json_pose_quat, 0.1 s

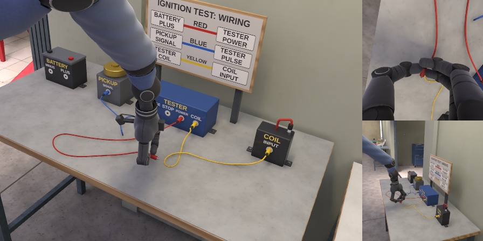R 162 -868 48, 15 -8 -99, 89 -42 17, 0, tips 0 -11 157, 15 2 156, -15 16 163. Base. Camera -716 -642 778, 78 -29 -55, -30 -95 8
{"arm": {"position": [0.162, -0.868, 0.048], "rotation": [0.075, 0.841, 0.535, 0.042], "gripper": 0.000, "thumb": [0.000, -0.011, 0.157], "index": [0.015, 0.002, 0.156], "middle": [-0.015, 0.016, 0.163]}, "base": [0.000, 0.000, 0.000]}

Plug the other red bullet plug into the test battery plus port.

{"arm": {"position": [0.162, -0.869, 0.047], "rotation": [0.074, 0.841, 0.534, 0.043], "thumb": [0.000, 0.001, 0.151], "index": [0.015, -0.002, 0.154], "middle": [-0.015, -0.005, 0.151]}}
